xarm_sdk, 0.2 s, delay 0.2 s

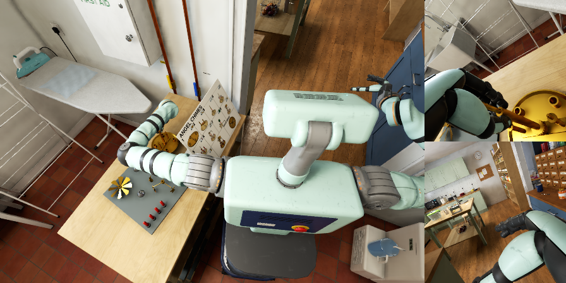R 436 -323 1301, 71 60 -37, 65 -76 3, 81, tips 13 -10 103, 18 89 104, 3 90 105. L 381 552 998, 0 0 -100, 13 -99 0, 7, tips 13 -27 104, 20 -48 106, 5 -45 106. Base. Camera -234 143 1871, 54 11 -83, 11 -99 -6
right.set_servo_cartesian([436.4, -323.0, 1301.2, 175.4, -68.2, 44.9])
right.set_gripper_position(850)
right.move_thumb(12.6, -10.3, 103.3)
right.move_index(17.8, 89.0, 104.3)
right.move_middle(3.4, 89.6, 105.3)
left.set_servo_cartesian([380.7, 551.7, 998.3, 179.9, 0.2, 7.3])
left.set_gripper_position(72)
left.move_thumb(12.7, -27.1, 104.0)
left.move_index(20.2, -47.7, 105.6)
left.move_middle(5.5, -45.4, 105.7)
base.move(0.0, 0.0, 0.0)

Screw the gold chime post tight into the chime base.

right.set_servo_cartesian([436.9, -323.4, 1301.0, 175.2, -68.3, 45.0])
left.set_servo_cartesian([381.4, 551.9, 997.8, 180.0, 0.1, -8.5])
left.set_gripper_position(0)
left.move_thumb(13.5, -32.5, 102.7)
left.move_index(19.5, -42.9, 104.3)
left.move_middle(5.5, -43.8, 103.8)
base.move(0.1, 0.0, 0.0)
